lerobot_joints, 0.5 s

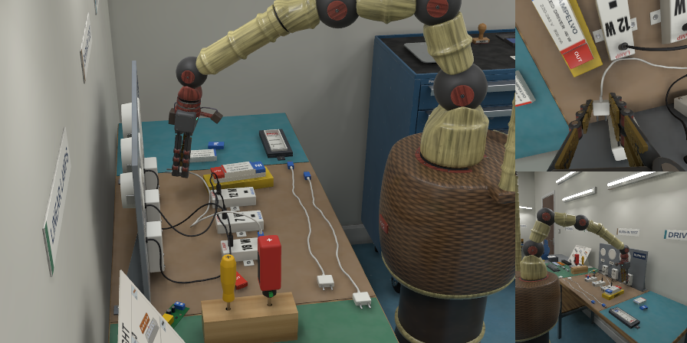R joints 19 21 63 39 1 49 -5, 713 -234 87, 14 -3 -99, 26 97 0, 34. Torso joints 229. Base. Camera 815 1536 982, -16 -87 -46, -98 18 0
{"j1.pos": 19.3, "j2.pos": 20.8, "j3.pos": 62.8, "j4.pos": 39.0, "j5.pos": 1.2, "j6.pos": 49.0, "j7.pos": -5.1, "grip.pos": 25, "t1.pos": 228.7, "forward.pos": 0.0, "left.pos": 0.0, "turn_left.pos": 0.0}

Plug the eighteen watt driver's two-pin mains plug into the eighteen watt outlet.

{"j1.pos": 17.5, "j2.pos": 21.5, "j3.pos": 61.9, "j4.pos": 39.1, "j5.pos": 3.8, "j6.pos": 49.7, "j7.pos": -18.1, "grip.pos": 0, "t1.pos": 228.7, "forward.pos": 0.0, "left.pos": -0.1, "turn_left.pos": 0.0}
